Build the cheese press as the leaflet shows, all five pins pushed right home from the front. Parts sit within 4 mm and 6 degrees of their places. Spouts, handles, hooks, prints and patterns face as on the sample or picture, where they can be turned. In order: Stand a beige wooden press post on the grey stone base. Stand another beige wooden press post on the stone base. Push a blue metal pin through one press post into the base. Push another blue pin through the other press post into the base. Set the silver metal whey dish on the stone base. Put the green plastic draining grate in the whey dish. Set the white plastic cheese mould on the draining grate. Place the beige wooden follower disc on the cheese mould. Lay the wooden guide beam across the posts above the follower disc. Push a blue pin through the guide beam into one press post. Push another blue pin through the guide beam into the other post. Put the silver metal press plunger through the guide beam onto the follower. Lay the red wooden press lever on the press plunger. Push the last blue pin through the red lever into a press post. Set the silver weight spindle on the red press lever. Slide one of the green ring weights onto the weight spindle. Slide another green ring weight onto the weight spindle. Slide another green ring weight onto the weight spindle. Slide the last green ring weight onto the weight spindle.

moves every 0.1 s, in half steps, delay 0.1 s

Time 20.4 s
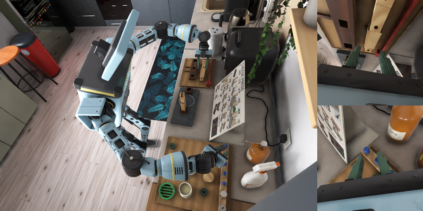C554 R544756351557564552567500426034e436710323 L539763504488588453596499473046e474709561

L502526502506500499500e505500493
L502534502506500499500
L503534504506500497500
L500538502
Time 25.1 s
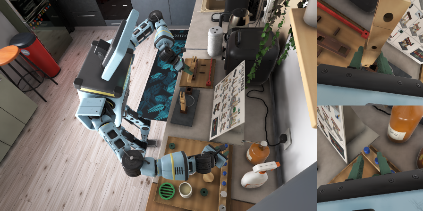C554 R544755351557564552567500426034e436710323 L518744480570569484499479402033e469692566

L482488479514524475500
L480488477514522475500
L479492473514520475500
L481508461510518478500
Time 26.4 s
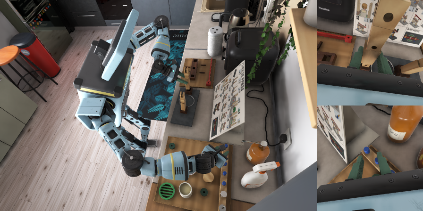C554 R544755351557564552567500426034e437709323 L510747466583550474470500405033e478695553

L506514501
L502516502
L500514500
L500512500
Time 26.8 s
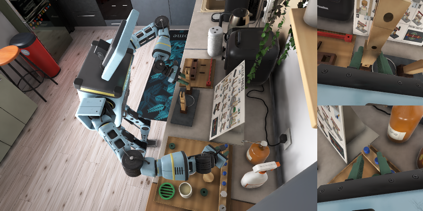C554 R544756351557564552567500426034e436709323 L512749465582552474469501405033e478696553

L500508500
hold
hold
hold
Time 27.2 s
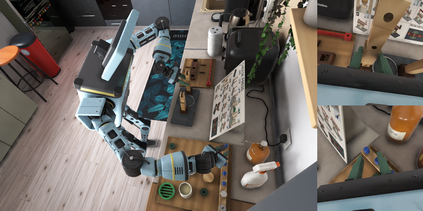C554 R544756351557564552567500426034e436709323 L512751465582551474469501405033e478697553

L500514500
L500528500
L500530500
L500522500
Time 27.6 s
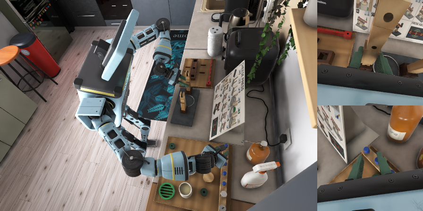C554 R544756351557564552567500426034e436709323 L512755465582551474469501405033e479699552

hold
L498504500
hold
hold
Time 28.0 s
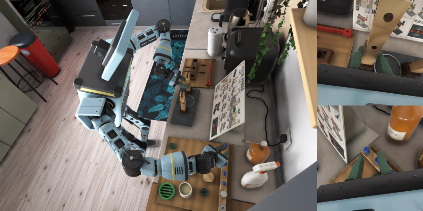C554 R544755351557564552567500426034e436709323 L512757465582551474469501405033e479701552

L500500500500500500517
hold
hold
hold
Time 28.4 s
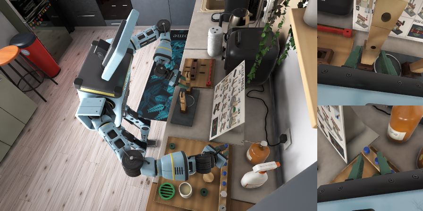C554 R544756351557564552567500426034e436709323 L512757465582551474469501405047e479702552

hold
hold
R506506511
R512512522
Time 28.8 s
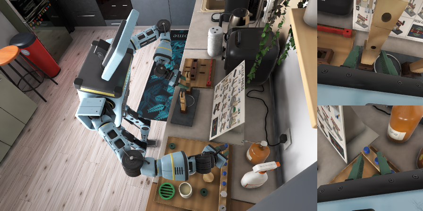C554 R544756351557564552567500426034e436709323 L512757465582551474469501405050e479702552

R517518532502500500500
R518518534502498500500
R517520528
R517520519
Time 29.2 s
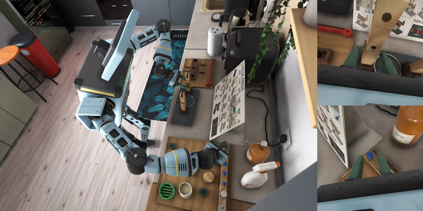C554 R548759357556564553568501427034e440711326 L512757465582551474469501405050e479702552

R514520514
R512516512
R507510507
hold
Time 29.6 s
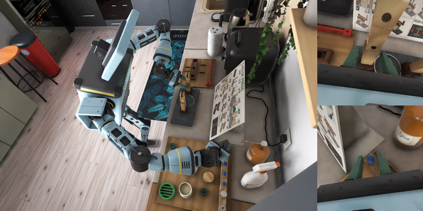C554 R551763360556564553568501427034e444714329 L512757465582551474469501405050e479702552

hold
R500500500500500500466
R500500500
hold
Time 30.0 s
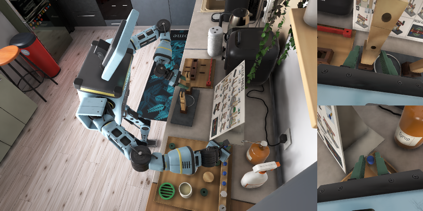C554 R551763360556563553568501427019e444714329 L512757465582551474469501405050e479702552

hold
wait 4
R500482500 L498486500
R500462500 L496468503501500504500
R500440500e495464495 L496442503504500512500
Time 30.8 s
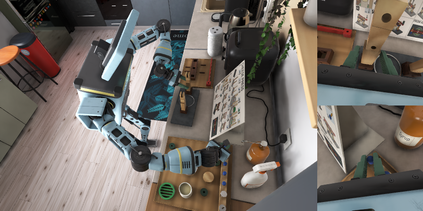C554 R551762360556563553568501427016e444714329 L512756465582551474469501405050e479701552

R496432501e493458493 L496424501508500521500
R479434510494492501500 L496414501509500529500
R459448519488484504500 L496412501510500533500
R436470531483478505500 L496412499510500535500
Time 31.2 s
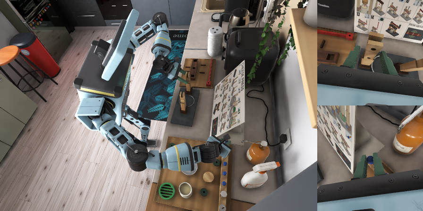C554 R549749361555564553570500428016e442705327 L511741466574563477469501405050e475687554

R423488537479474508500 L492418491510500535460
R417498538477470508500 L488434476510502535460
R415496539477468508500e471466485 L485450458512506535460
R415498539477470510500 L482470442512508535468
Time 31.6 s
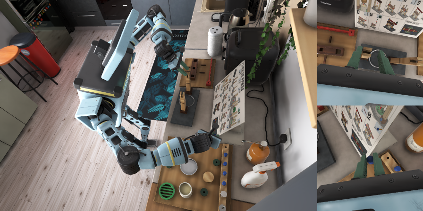C554 R533745369542575551582493443016e435698322 L509724464555581482469500405032e472674551

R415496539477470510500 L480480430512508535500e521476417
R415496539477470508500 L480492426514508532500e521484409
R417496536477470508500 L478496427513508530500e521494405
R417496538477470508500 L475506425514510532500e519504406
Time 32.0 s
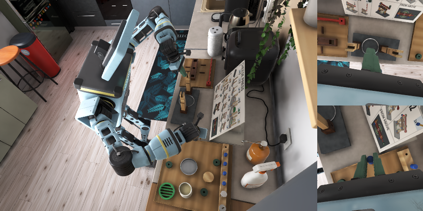C554 R515744377527585545593489464016e430692320 L505719450532594488463501407000e476669534

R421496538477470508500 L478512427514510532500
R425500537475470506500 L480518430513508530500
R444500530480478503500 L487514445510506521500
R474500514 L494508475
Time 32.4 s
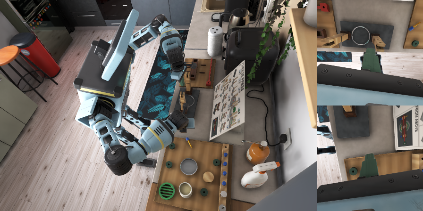C554 R499744383515592535598489485000e428687320 L500720436511599495457501410000e480672512

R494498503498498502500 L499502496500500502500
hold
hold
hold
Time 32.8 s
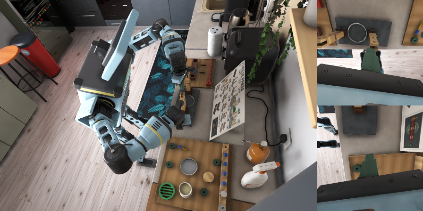C554 R494744386512595529599490493000e428686320 L499722430504600498455500411000e480673508

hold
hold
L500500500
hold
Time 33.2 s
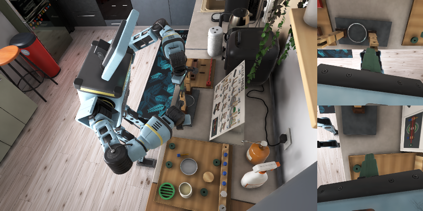C554 R494744386512595529599490493000e428686320 L499722430504600498455500411000e480673508

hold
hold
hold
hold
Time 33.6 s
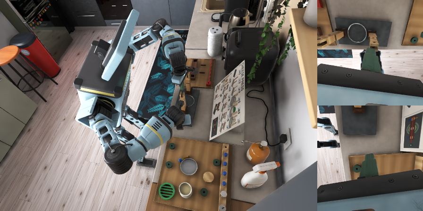C554 R494744386512595529599490493000e428686320 L499722430504600498455500411000e480673508

hold
R511500490504504499534 L499504492501502504500
R523502478508510501500 L495508485503502508500
R542504460514520502500 L497516484503502506500
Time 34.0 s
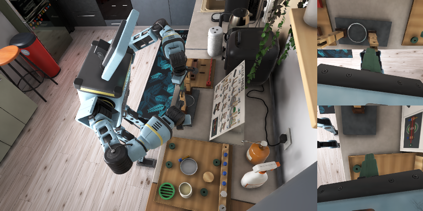C554 R494744386512595530599490492000e428687320 L499722430504600498455500411000e480674507

R556504448520526499500 L498520490
R561508443524528498500 L500516498
R561510443524528498500
R563512441522528496500
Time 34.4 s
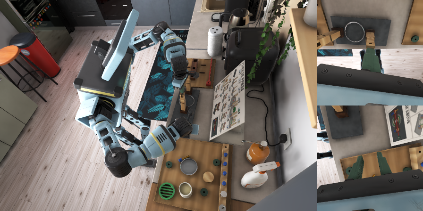C554 R506745376518590541596493474034e427692318 L498726428500600500454500411000e481676504

R565512440521528494500e506522499
R565514440521528492500e508522501
R565518440519530491500e511524502
R565520440519530491500e513528504
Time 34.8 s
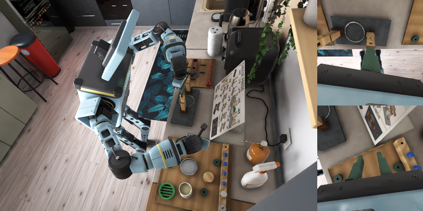C554 R520747363530581550588496453034e428697318 L498726428501600500454500411000e481676504

R565522438518530489500e517532505
R565526438518530489500e522534509 L500502500500500502500
R563520443516528487500
R548518458512522490500
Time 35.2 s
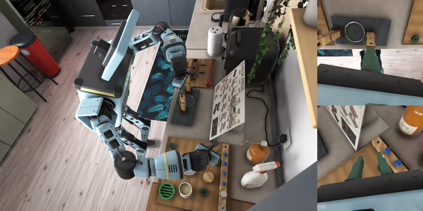C554 R534752350547571553575499434034e431704319 L498725428500600500454500411000e481676504

R532514470509514492500
R516506485
hold
R500500500500502500500
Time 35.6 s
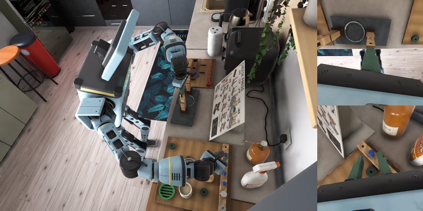C554 R542755343556564552568500426034e435708321 L498726428500600500454500411000e481676504

hold
R500500500
hold
R505506505
R512516510502498500500
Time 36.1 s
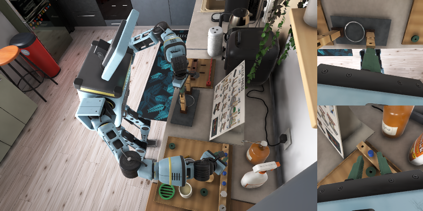C554 R542755343557564551567500426034e434708321 L498726428500600500454500411000e481676504

R516524513
R519526515
R517524515
R515520516
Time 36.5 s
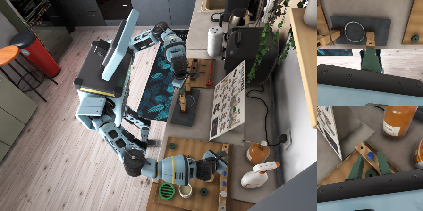C554 R545759345556564553568501426034e438711324 L498726428500600500454500411000e481676504

R512518512
R512514508
R507508505
hold
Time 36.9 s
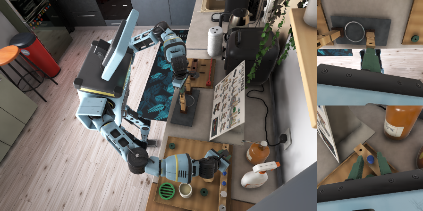C554 R548763348556564553568501426034e441713327 L498726428500600500454500411000e481676504

R500500500
R498500500500500500466
hold
R500500498
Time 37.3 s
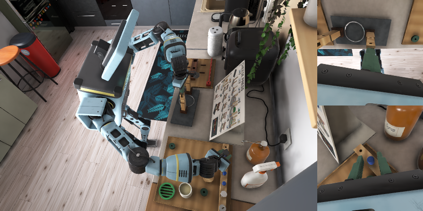C554 R548763348556564553568501426033e441714327 L498726428500600500454500411000e481676504

hold
hold
hold
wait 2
R500484500
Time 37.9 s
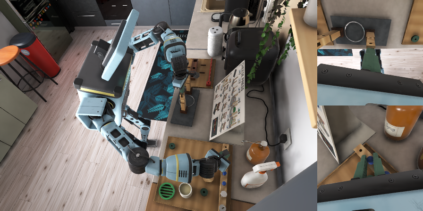C554 R548763348556564553568501426016e441714327 L498726428500600500454500411000e481676504

R500464500
R500442500
R496430503500498500500
R482434513496492501500
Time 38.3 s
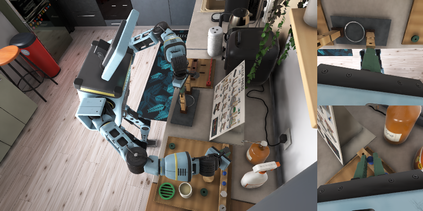C554 R548754348556564553568501427016e441710326 L498726428500600500454500411000e481676504

R462448525488484504500
R440470539483478505500e466456477
R423486549479472508500
R418496554477470508500
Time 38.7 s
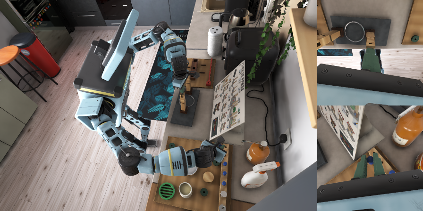C554 R540745353550569553575497434016e436702322 L498726428500600500454500411000e481676504

R418498552477470508500
R420498552477470508500
R420496552477470510500
R419496550477470510500e485472496
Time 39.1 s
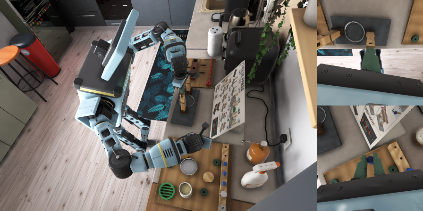C554 R520745366533582548589490456016e428696318 L498726428500600500454500411000e481676504

R419494550477468508500e486468498
R421496550477470508500e492476501
R423494549477470508500e496478503
R425500549475470506500e501478508
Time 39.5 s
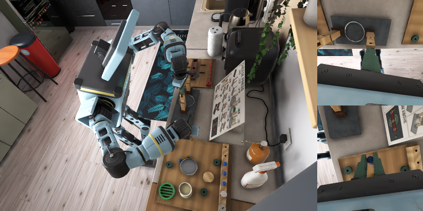C554 R502744376518591538597490478016e425690318 L498725428500600500454500411000e481676504

R431502550474470504500e508476511
R437504547476470504500e515476516
R441502546476470502500e517470519
R447508545476470500500
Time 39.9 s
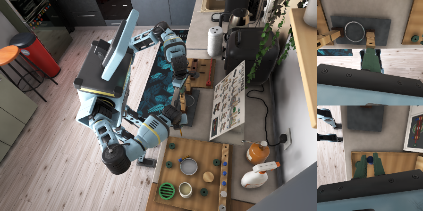C554 R488744386509597523599490503016e426685320 L498725428500600500454500411000e481676504

R453510546477470498500
R459514545477470496500
R465514544477470494500
R469516544476470492500
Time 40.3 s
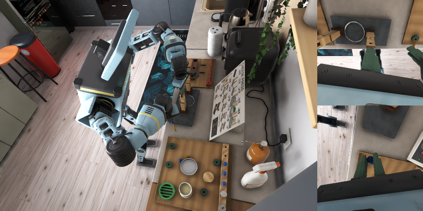C554 R477747396508599507596490527016e432679326 L498726428500600500454500411000e481676504

R475518543478470491500e541472550
R481522542480470489500e542474556
R485524541480470487500e542476558
R489524540482470487500
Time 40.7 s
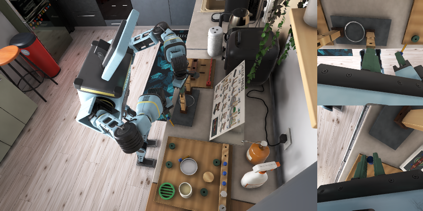C554 R472751405516598493586489550016e441674337 L498726428500600500454500411000e481676504

R492526540482470487500
R498528539481470485500
R500530538481470483500
R502530538481470483500
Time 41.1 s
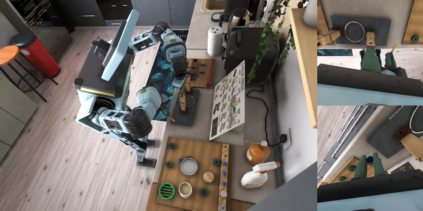C554 R471757413529594484572489569016e451671351 L498726428500600500454500411000e481676504

R501528540481470483500
R503528540481470483500
R503528540481470483500
R503528540483472483500e525510587
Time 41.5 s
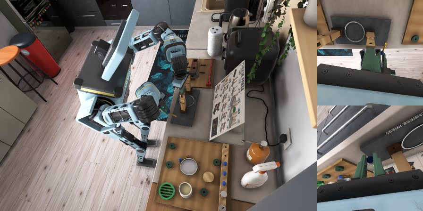C554 R471764422545587480553492585016e459672368 L498726428500600500454500411000e481676504

R503528540483472485500e519512588
R510532547483474485500
R517532550486478488500
R521528543493486493500
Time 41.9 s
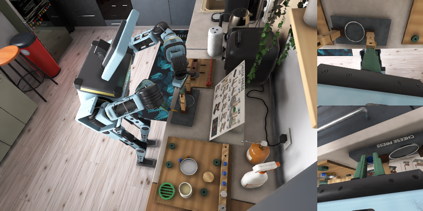C554 R473771431559578480534499594016e464675387 L498725428500600500454500411000e481676504

R521518531
R513510516
hold
hold
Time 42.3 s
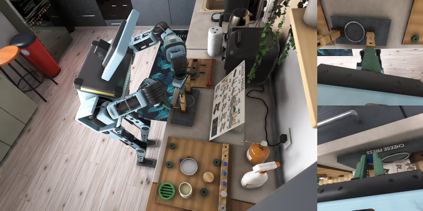C554 R476774437561577481530500595016e466680395 L498726428500600500454500411000e481676504

hold
R501502494500500498500 L500508498
R502504489500498498500 L498518498
R508502488 L498520498
R513500494 L500518498
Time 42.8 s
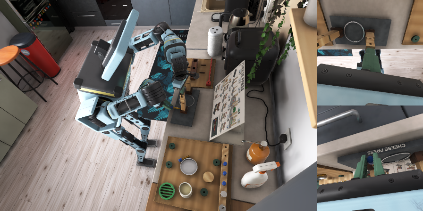C554 R476774436562576481530499595016e466680394 L498727428500600500454500411000e481677504

R515500495 L500516500
R513500496 L498516500
R513500496
hold
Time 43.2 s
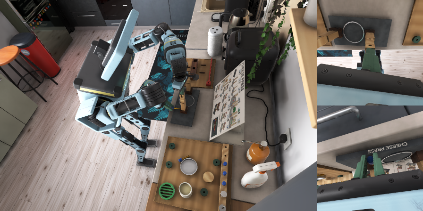C554 R478774435562577482529499596016e466680392 L497729428501600499454500411000e482678504

hold
hold
R517500493
R527500491
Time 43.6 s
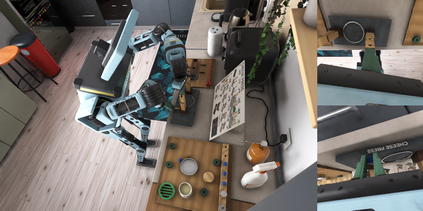C554 R479774435562577482529499596016e466680392 L498729427501600500454500411000e482678504

R533500488
R536500488
R536500488
R535500488
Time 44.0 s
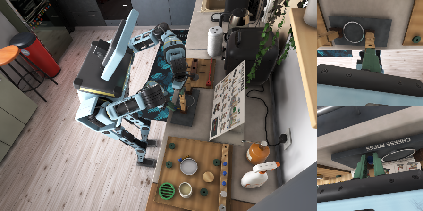C554 R483774434561577482529499596016e466679389 L498729427501600500454500411000e482678504

R531500489
R527500491498502498500
R525500492
R521500492
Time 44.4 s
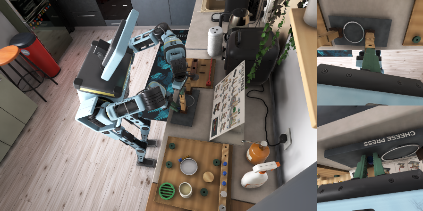C554 R488774432561577482529499596016e466679387 L498729427501600500454500411000e482678504

R517500493
hold
hold
R508500497e499496506
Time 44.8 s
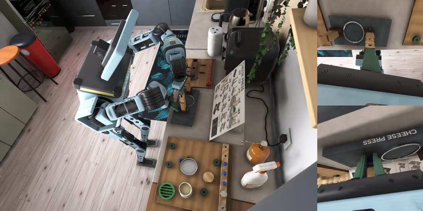C554 R489775432561577481529500596016e465679387 L497729428501600500454500411000e482678504

R502500498499500496518e499494506
R500500498e499494506
Re500498502
hold
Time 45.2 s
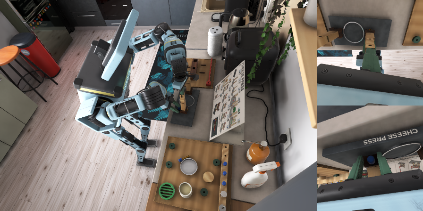C554 R488775432562576481529500596034e465679388 L498729427500600500454500411000e482678504

hold
hold
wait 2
R487492504 L500500500
R472480505 L502484502e496488501
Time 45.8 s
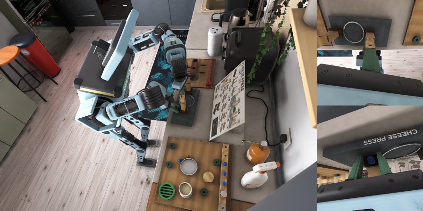C554 R488774432562576481529500596034e465679388 L498729427501600500454500411000e482678504

R460464480500502500500 L505464515500500500500e494478511
R452454455502504502500e489476482 L508454535e492476528
R458454442507512507500e474458431 L519460564e495484558
R474464443514520514500e472470416 L529478590e499496577
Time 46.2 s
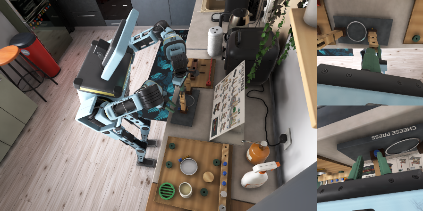C554 R480767428562576480531499595034e463673385 L499722431501600500454500411000e480674507

R488470453519528515500e470478416 L534490606e501500591
R493476461519532515500e473486425 L532500606e493508592
R494480464519532517500e473496434 L529516603e497518590
R496480466517530515500e473498436 L527522591e495520578
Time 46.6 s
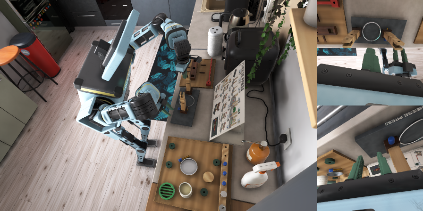C554 R477760417550584480548492587034e456667367 L505720452500600500454500411000e480674526

R496482466517530515500e472500440 L518530560e496520549
R496482466519530515500e468500441 L509530527e500516522
R494478466519530515500 L503518506
R494478466519530515500
